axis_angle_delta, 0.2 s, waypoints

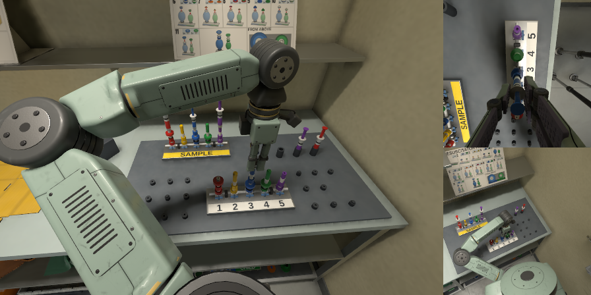R 577 -72 181, 0 0 -100, -99 -11 0, 21. Base. Camera 240 3 533, 74 3 -67, 4 -100 0

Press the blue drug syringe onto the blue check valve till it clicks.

position: 0.0 0.0 0.1; rotation: -0.71 -0.70 -0.11 0.2; gripper: 1.0
base: 0.0 0.0 0.0
